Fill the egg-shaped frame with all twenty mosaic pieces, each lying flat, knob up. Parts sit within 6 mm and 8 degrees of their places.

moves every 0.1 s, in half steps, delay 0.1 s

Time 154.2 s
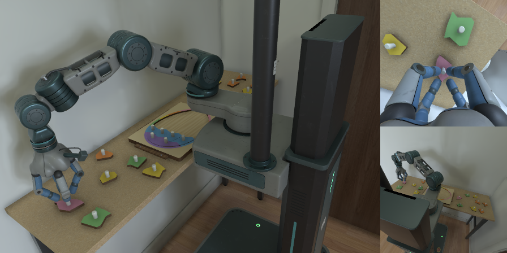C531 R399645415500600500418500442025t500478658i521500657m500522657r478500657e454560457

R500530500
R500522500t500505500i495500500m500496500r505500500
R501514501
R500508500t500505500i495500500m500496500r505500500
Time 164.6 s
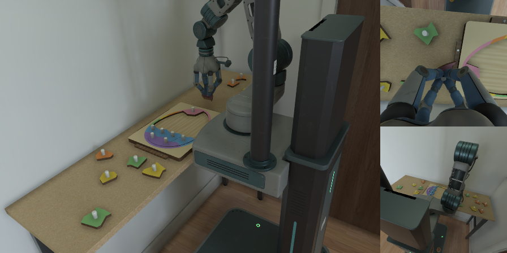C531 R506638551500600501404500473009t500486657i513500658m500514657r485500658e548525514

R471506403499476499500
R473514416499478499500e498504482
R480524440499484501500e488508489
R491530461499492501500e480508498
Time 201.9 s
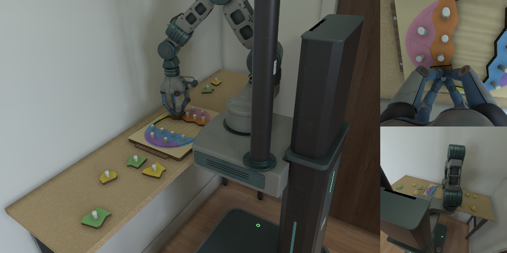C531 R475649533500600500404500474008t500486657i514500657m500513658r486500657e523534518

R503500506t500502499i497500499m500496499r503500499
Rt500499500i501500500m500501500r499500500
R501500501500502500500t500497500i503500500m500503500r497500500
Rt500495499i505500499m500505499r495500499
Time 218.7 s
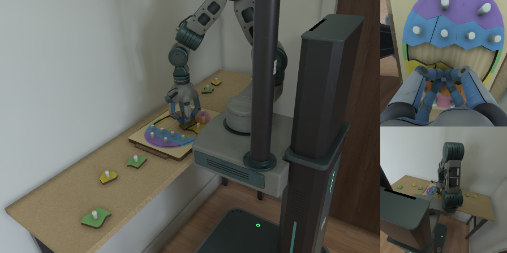C531 R484649514500600500474500597009t500487657i513500657m500514657r485500656e531530508

R509502503t500505498i492500496m499491496r507500497
Rt500502499i497500499m500497499r503500499
Rt500499500i501500500m500501500r499500500
Rt500497500i503500500m500503500r497500500
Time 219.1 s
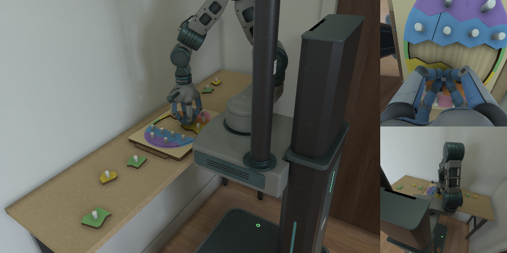C531 R485650514500600500474500596011t500486657i514500657m500515658r484500657e532530508

Rt500495500i505500500m500505500r495500500
Rt500493500i507500500m500506500r493500500
Rt500495500i505500500m500504500r497500501
hold
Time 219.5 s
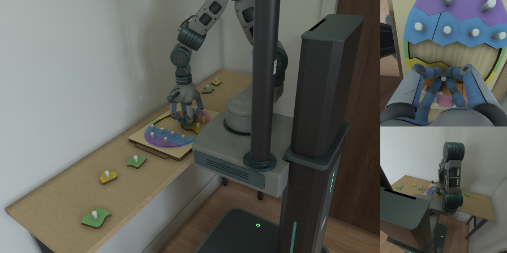C531 R486650514500600500474500597023t500479657i520500657m500521658r479500657e532530508

hold
hold
R500480500
R501462501r499500500
R504456510500492500500
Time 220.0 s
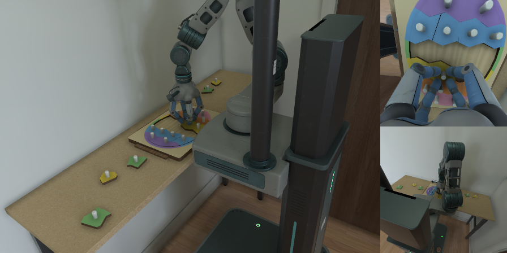C531 R486646514500600500474500596024t500478657i521500657m500521658r479500658e535528508

R508462524499482499500
R515468548499466499500
R524476570500450500500
R532488588500436500500
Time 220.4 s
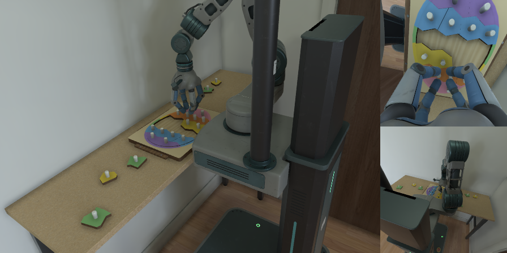C531 R488639521500600500456500590024t500478657i521500657m500521658r478500658e540527509

R533496601501428499500
R534500604501424499500
R534500604501422499500e502512527
R536500604501422501500
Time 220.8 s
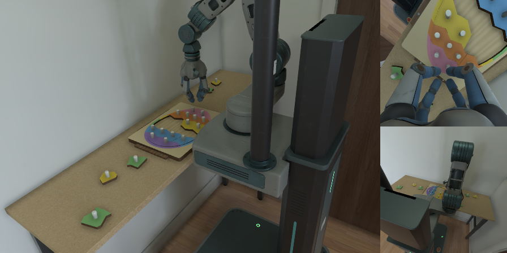C531 R496638545500600499413500550024t500478657i521500657m500521658r478500658e543527515

R538500605501422501500
R535500605503422500500
R532500605501424499500
R534500604501424499500
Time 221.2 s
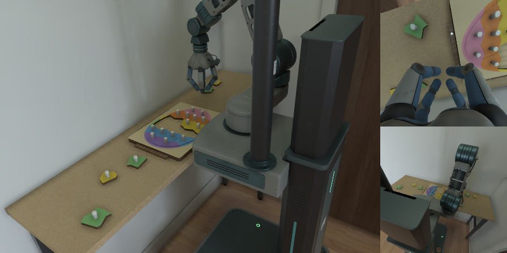C531 R504638568500600499400500495024t500478657i521500657m500521658r478500658e543531525

R535502605503422500500
R534500604501422501500
R534500604501424501500e504536556
R534500604503424500500
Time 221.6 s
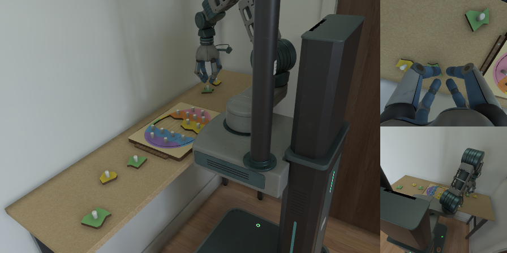C531 R511638590499600499418499443024t500478657i521500657m500521658r478500658e543537537

R535502602503424500500
R529512594503430500500
R524522581503440500500
R518524556503458500500
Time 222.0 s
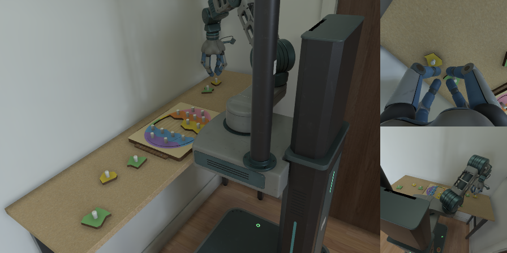C531 R518640608500600499452499412024t500478657i521500657m500521658r478500658e543543547

R509524534503474500500
R502518516501486499500
R499512504
hold
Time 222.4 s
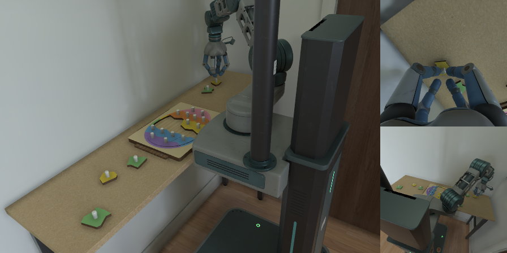C531 R520644615500600499468500405024t500478657i521500657m500521658r478500658e542549554

hold
hold
hold
R499514499
R499528499
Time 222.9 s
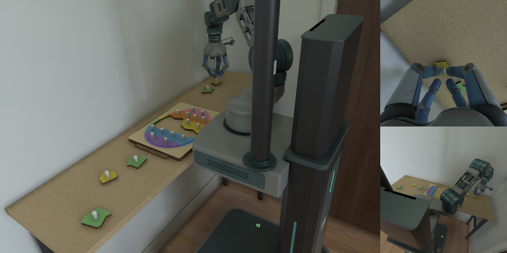C531 R520645615500600500468500405024t500478657i521500657m500521658r478500658e542549554

R499532499
R500524500t500504500i495500500m500495500r505500500
R500516500
R500508500t500504500i495500500m500495500r505500500
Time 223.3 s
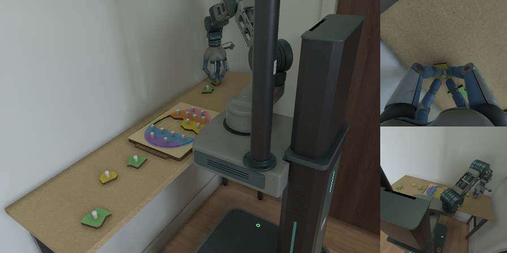C531 R520651614500600500468500405020t500480657i519500657m500519658r480500658e541552555

Rt500504500i495500500m500495500r505500500
Rt500504500i495500500m500495500r505500500
Rt500505500i495500500m500495500r505500500
Rt500501499i497500498m500497498r503500498
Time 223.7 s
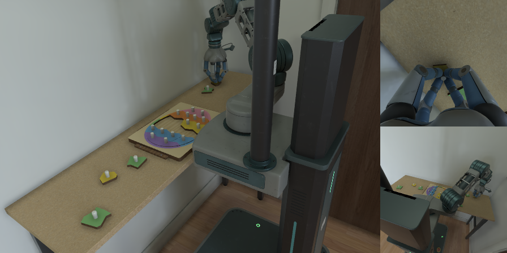C531 R520651615500600500468500405011t500484658i515500658m500515658r485500658e541552555

Rt500504497i493500495m500493495r508500495
Rt500507496i488500493m500488493r512500493
R500498500t500507496m500488493r513500493
R500484500r512500494
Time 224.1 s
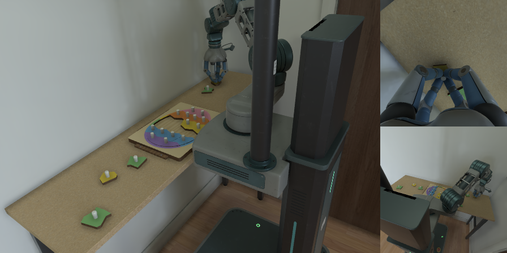C531 R520651615500600500468500405009t500485657i514500657m500513657r486500657e541552555

R499468499m500489494
R493458490501506501500
R485454475500512500500
R471456453500520500500e499470460
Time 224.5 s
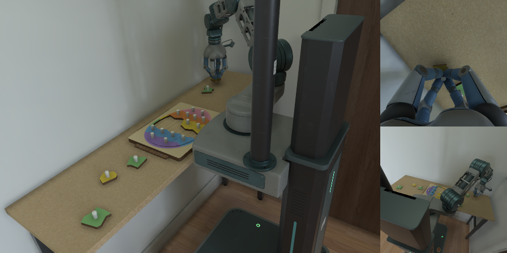C531 R519645613500600500465500406009t500485656i514500657m500513657r486500657e541547551

R457462432500530500500
R447476414499540501500
R438488402497544500500
R437498398499546499500
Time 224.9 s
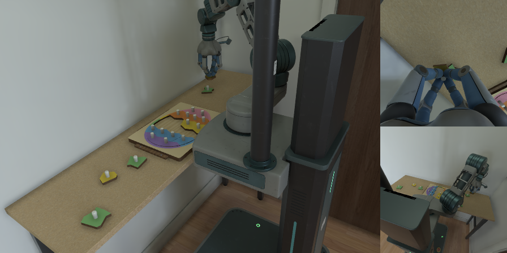C531 R511638600499600501447500415009t500485656i514500657m500513657r486500657e541541543

R435500397500546500500
R435500397499546501500
R435500397497548500500e483486457
R437500398497548500500
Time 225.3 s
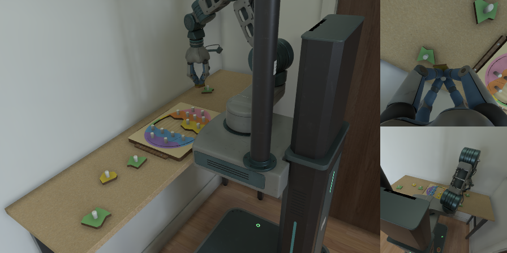C531 R495638576500600501419500441009t500485656i514500657m500513657r486500657e536534529

R437500398497546500500
R435500400499546501500
R434500398500548500500
R435498397500548500500
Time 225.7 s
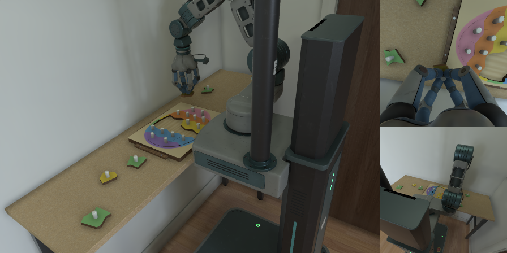C531 R482638554500600501404500472009t500485656i514500657m500513657r486500657e531531521

R435500400499546501500
R443508409497542500500e468504478
R453514422497536500500e468512481
R468524444499526501500
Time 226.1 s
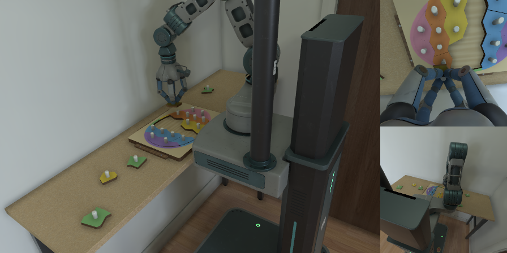C531 R469639533500600501400500504009t500485656i514500657m500513657r486500657e524532516

R479530467499516501500
R490528485
R496522496500502500500
R500514500
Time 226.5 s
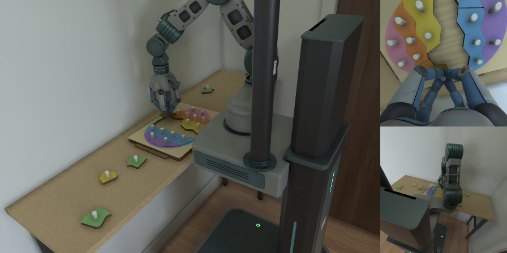C531 R465645527500600500401500514009t500485656i514500657m500513657r486500657e519534515

R501508501
hold
hold
R500500500
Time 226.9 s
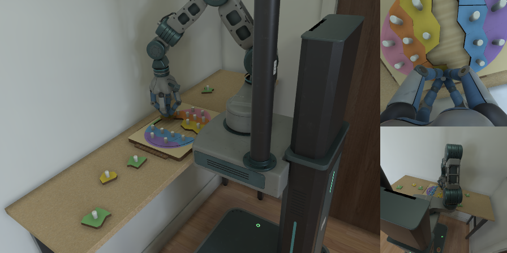C531 R465646527500600500401500514009t500485656i514500657m500513657r486500657e518534515

hold
R500502500
R500506500
R500512500i488499494m500490495r512499494
R500514500
R501512501
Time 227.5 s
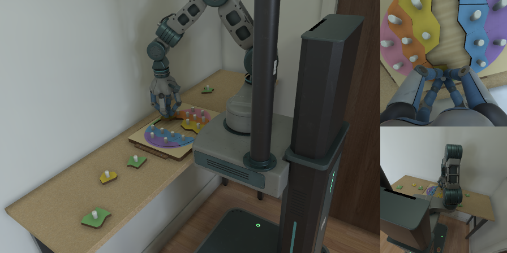C531 R465648527500600500401500514009t500485656i514500657m500513657r486500657e517535516

R502508504
R502504504
R500502506
R500502506t500505498i491499495m500492496r509499495
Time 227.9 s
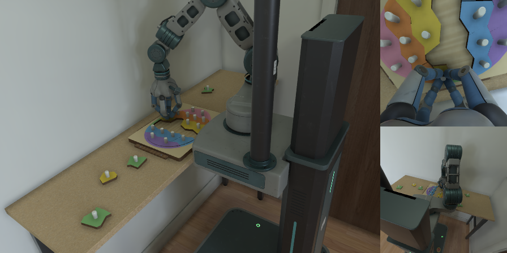C531 R465649528500600500401500514009t500485656i514500657m500513657r486500657e516535516

Rt500502500i497500499m500497499r503500499
R501500501t500499500i501500500m500501500r499500500
Rt500497500i503500500m500503500r497500500
Rt500495500i504500500m500505500r495500500
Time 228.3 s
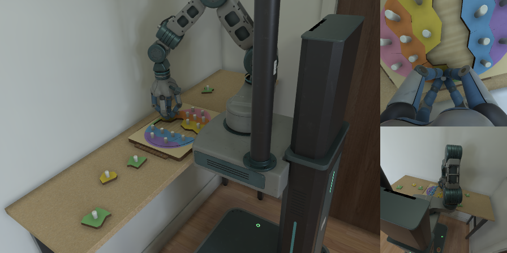C531 R465650528500600500401500514013t500484657i516500657m500515657r485500657e517535516

Rt500496500
Rt500499500r497500500
Rt500499500i503500500m500503500r497500500
hold
Rm500502500
Rt500499500
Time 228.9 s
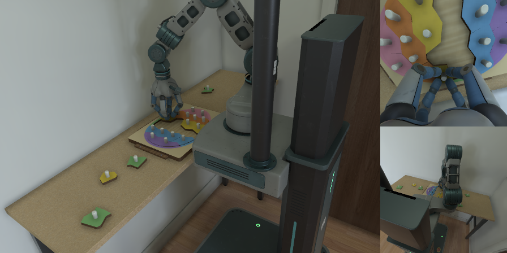C531 R465650528500600500401500514023t500479657i521500657m500521657r479500657e517535516

Ri501500500
hold
R500496500
R500482500
R499466499
R494458489500502500500
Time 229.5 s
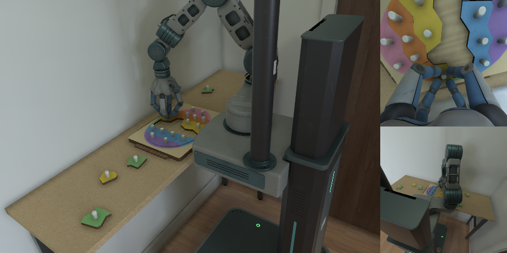C531 R465647528500600500401500514023t500479657i521500657m500521657r479500657e517535516

R485460475
R472468448500502500500
R461476424500504500500
R450486405500506500500
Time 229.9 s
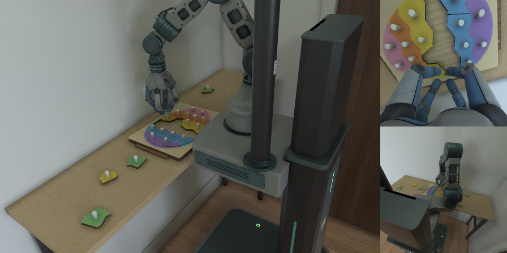C531 R460639518500600501401499516023t500479657i521500657m500521657r479500657e518532512

R444496394499506499500
R441500388499506499500e448518464
R441500385500506500500
R444500385499506501500
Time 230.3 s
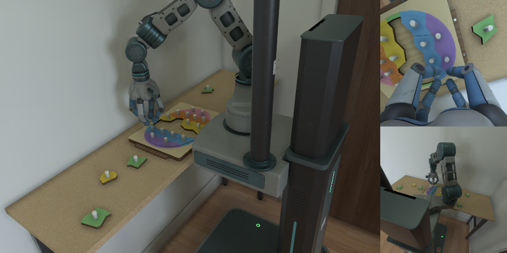C531 R448638495500600501402500521023t500479657i521500657m500521657r479500657e507535505

R441500388499506501500
R441500388500506500500
R441500388499506501500
R441502388499506501500
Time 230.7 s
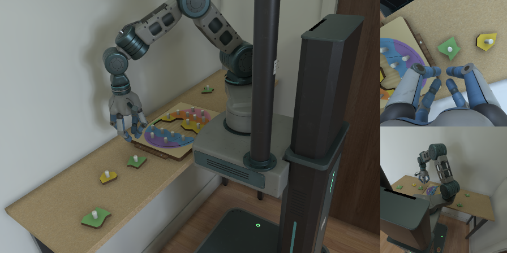C531 R435638471500600500403500526023t500479657i521500657m500521657r479500657e493539495

R444502391499506501500e436536445
R448512401e441538446
R457520415499504501500e449540452
R469526440e461534463
